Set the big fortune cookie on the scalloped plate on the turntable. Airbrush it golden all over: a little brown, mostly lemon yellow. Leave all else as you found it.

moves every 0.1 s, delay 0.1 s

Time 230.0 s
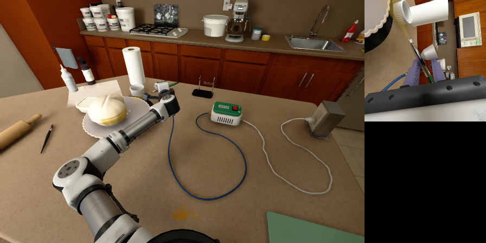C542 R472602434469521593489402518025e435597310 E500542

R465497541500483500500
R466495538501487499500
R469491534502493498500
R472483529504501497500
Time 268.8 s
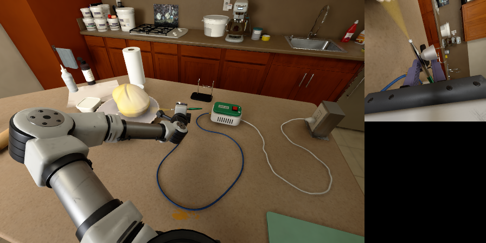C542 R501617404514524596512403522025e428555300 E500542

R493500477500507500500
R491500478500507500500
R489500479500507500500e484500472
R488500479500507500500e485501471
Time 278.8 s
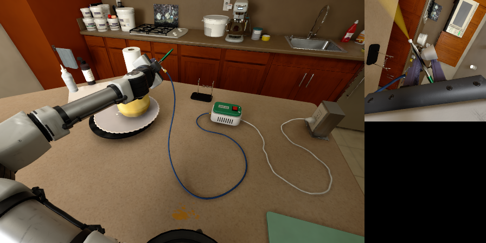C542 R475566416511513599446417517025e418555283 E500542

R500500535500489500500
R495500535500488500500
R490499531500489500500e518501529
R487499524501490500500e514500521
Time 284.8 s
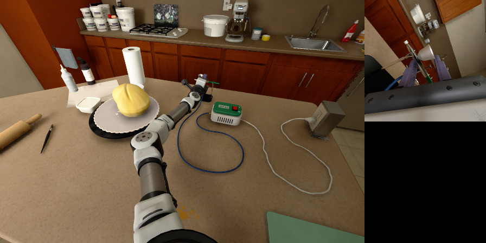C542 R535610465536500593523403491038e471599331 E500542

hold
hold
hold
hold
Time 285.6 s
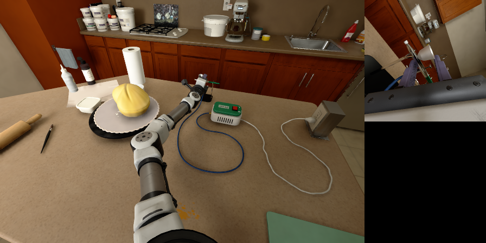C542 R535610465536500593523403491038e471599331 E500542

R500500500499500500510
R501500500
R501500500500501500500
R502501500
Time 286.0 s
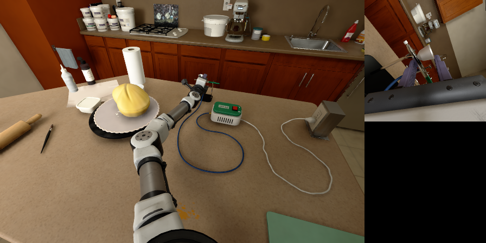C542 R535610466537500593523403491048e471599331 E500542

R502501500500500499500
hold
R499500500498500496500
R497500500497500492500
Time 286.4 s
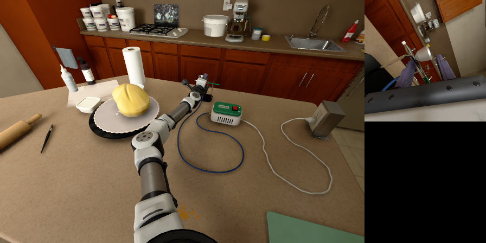C542 R536611466537500593522403491048e471599331 E500542

R496500501496500490500
R496500501496500491500
R498500501498500494500
R499500500
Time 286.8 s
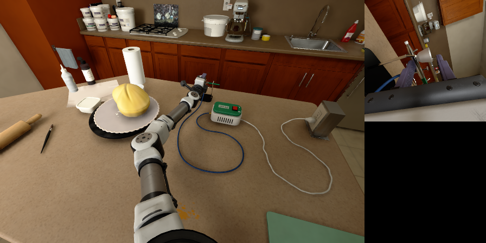C542 R535611466537501593510401497048e471600331 E500542

hold
hold
hold
hold
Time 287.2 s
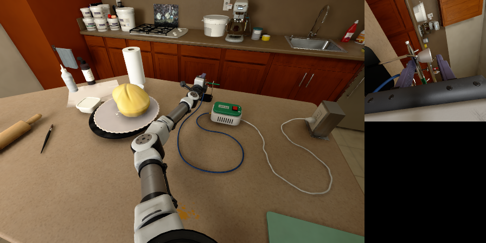C542 R535611466537500593508400497048e471601331 E500542

hold
hold
hold
hold
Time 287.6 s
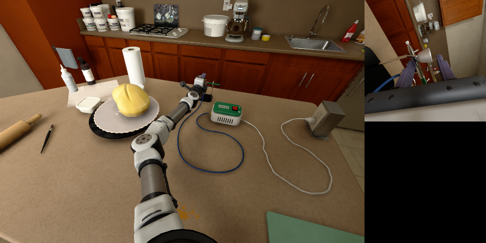C542 R535611466537500593508400497048e471601331 E500542

R495500490500500498500
R491500482499500496500
R492500486e482506491
R497500495e496513494
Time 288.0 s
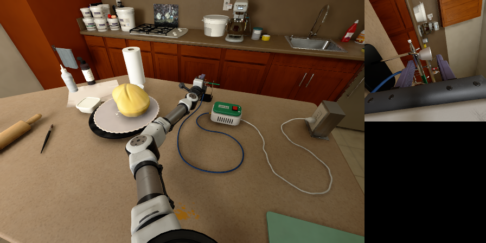C542 R532610461537500593504400498048e465602328 E500542

Re504518496
Re506518496
Re506516496
Re506514497
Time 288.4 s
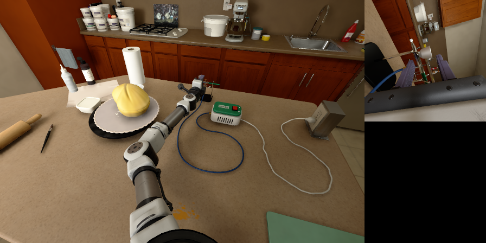C542 R532611461537500593504400498048e466608327 E500542

Re507514497
Re507513497
Re507513497
Re508513497
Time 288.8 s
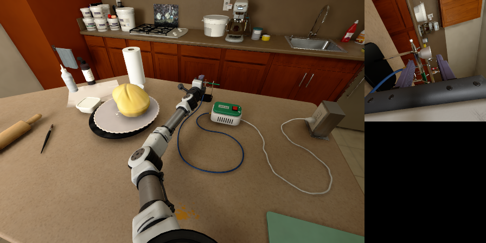C542 R532611461537500593504400498048e468613325 E500542

Re509513497
R500500500500501500500e509512497
R499500499500501500495e510513496
R496500492499500498500e503517491
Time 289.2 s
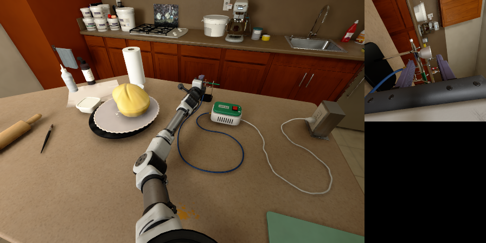C542 R532610461537500593504400498048e473620324 E500542

R493502483498500497500e494520486
R491506482493499499500e486513487
R493511484488499503495
R500501504501500500500
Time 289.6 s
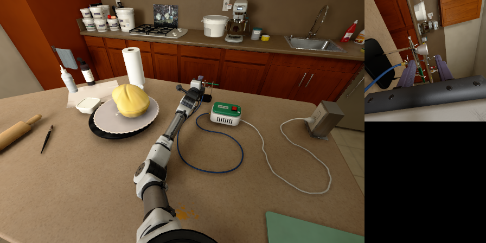C542 R530610457537501593502400500038e471625321 E500542

R501499503501500500495
hold
R501502501500500500495
hold
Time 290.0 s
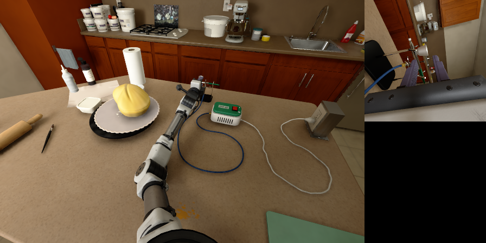C542 R530609457537500593502400499028e472624321 E500542

R500501502499500500495
R500498502
R500493501500500500495
R500491499
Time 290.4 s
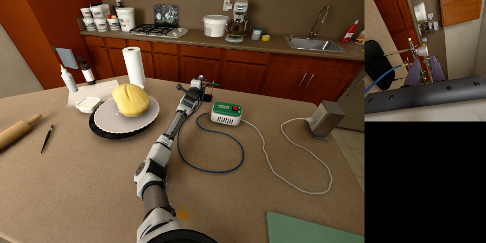C542 R530608457537501593502400500018e471623321 E500542

R500495499500500500495
hold
R500502501500500500496
hold
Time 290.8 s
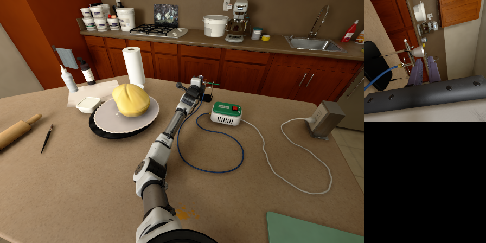C542 R530606457537500593502400500013e471623321 E500542

R500499499500500500497
hold
R500500500
Re495494502
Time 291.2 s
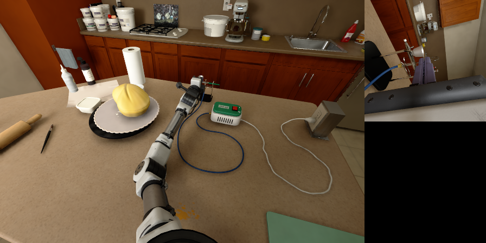C542 R530606457537500593502400500001e471623321 E500542

Re488487503
Re486484503
Re486483504
Re487482504
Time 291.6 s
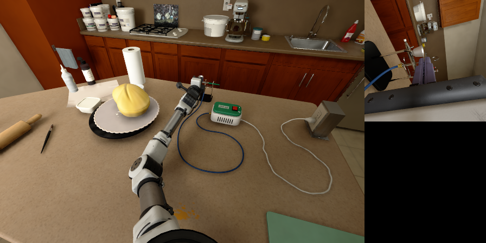C542 R530606457537500593501400499001e466617323 E500542

Re489482504
Re490481504
Re491481504
Re492481504
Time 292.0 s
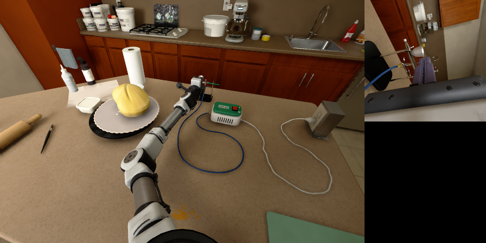C542 R530606457537500593502400499001e461610324 E500542

R501500500e493480504
Re493478504
Re494477504
Re495476504
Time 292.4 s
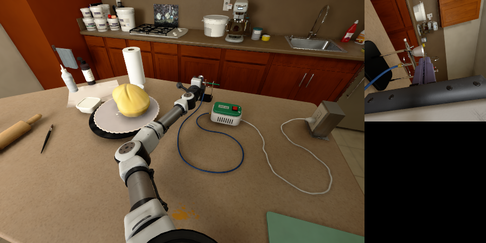C542 R530606457538500593502400499001e459601326 E500542

Re496474504
R501500500e499473506
Re501471506
Re503467506
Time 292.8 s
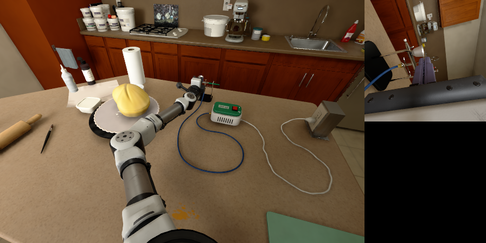C542 R530606457538500593502400499001e458590327 E500542

Re505468506
hold
Re502490501
hold
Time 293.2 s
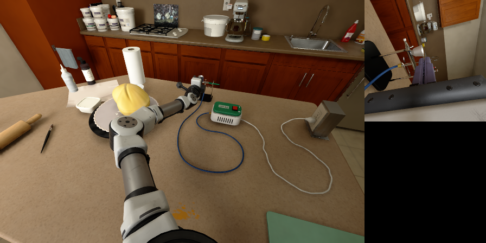C542 R530606457538500593502400500001e459581329 E500542

hold
hold
R498503491
R495505482
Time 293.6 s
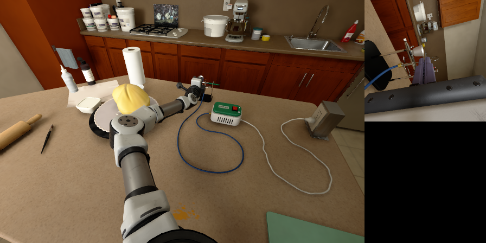C542 R530606456538500593502400500001e458580328 E500542

R493506478
R494505479
R496504487
hold
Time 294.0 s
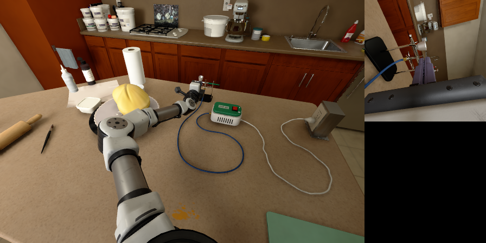C542 R528609447538500593501400500001e451580325 E500542

R500500500
hold
hold
R499500501500499500500
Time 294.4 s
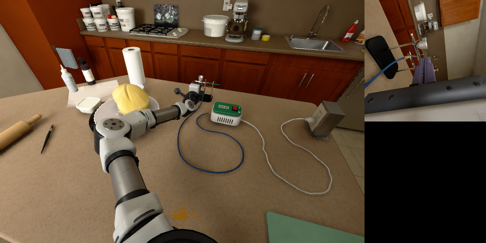C542 R527609447538500593501400500001e451580324 E500542

R498500503499498501500
R496501505499497501500e503497502
R493501507499495502500e503501502
R489503509498494502500e503502502
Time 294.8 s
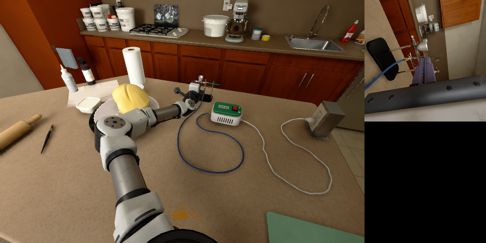C542 R526609449534501594503400501001e452579325 E500542

R487503511496493502500e504500503
R486505512495492503500e506500504
R485507512494491504500e506500503
R485509511492491504500e507500505
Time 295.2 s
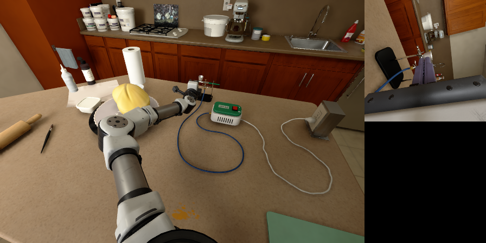C542 R521610453525507596506400506001e454579326 E500542

R485512510490491505500e508500505
R486515509489492505500e509501505
R488517507488493505500e509500505
R492518504486495504500
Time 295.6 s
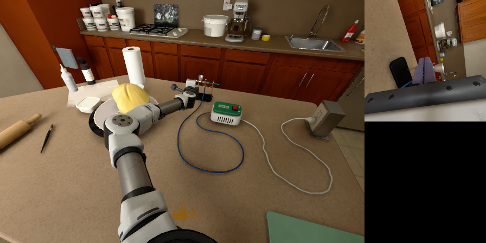C542 R514616458510523597512403522001e458579328 E500542

R495519501485497504500
R499519499484499503500e508505504
R503521496484500502500e506519504
R506522494484503501500e507511504
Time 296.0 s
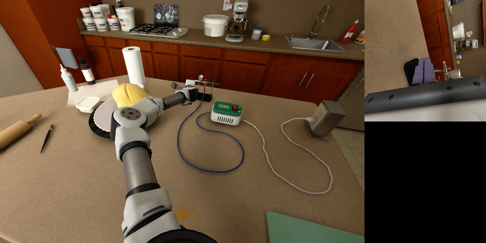C542 R512623459505544590516411543001e462579330 E500542

R511517493486505500500
R513514492487506499500e509502505
R515513492488507499500e508504503
R517510492489508498500e508500503
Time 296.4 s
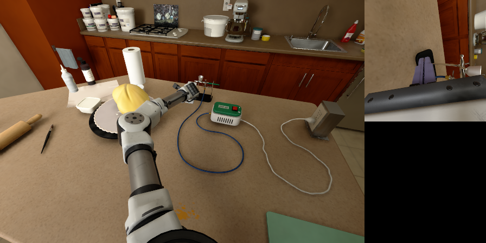C542 R516630456509560580519420557001e465580332 E500542

R516507492491507497500
R515505492493507497500
R513504494495506498500
R510502496496505498500e505498503
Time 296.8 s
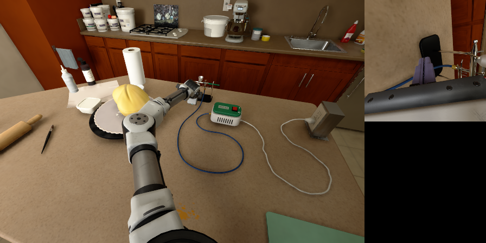C542 R523635452519569569523428566001e468582332 E500542

R507501497497503498500
R503499498499502499500
R501500499
hold
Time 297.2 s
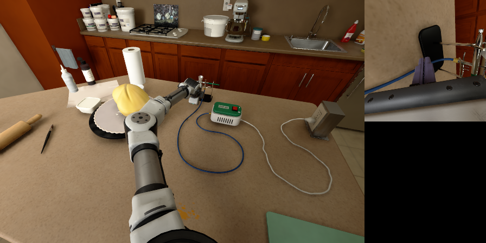C542 R526635451524572565525430567001e469581333 E500542

hold
hold
R500502501
R500504501
